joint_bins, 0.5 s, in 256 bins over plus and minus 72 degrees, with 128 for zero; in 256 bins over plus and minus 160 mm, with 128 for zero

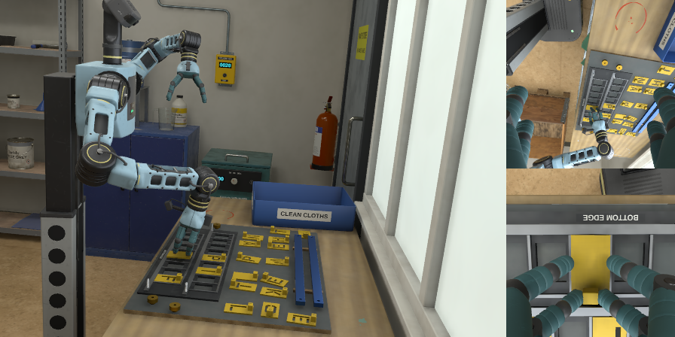R joints -6 56 -13 106 59 -95 -60, 318 -365 54, -24 5 -97, 17 99 1, 29, tips 19 -23 131, 19 23 131, -19 13 130, -19 -14 129. L joints 149 66 -114 132 -44 80 64, 301 140 445, -1 -34 -94, 100 0 -1, 112, tips 19 66 131, 19 -66 131, -19 -66 131, -19 66 131. Torso joints 844. Base. Camera 330 -1806 652, 12 97 -23, 99 -10 7

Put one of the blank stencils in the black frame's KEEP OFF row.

129 126 127 123 130 130 123 67 128 128 128 128 128 128 128 128 128 128 128 128 128 128 128 128 128 128 128 255 128 128 128 128 128 128 128 128 128 128 128 128 128 128 128 128
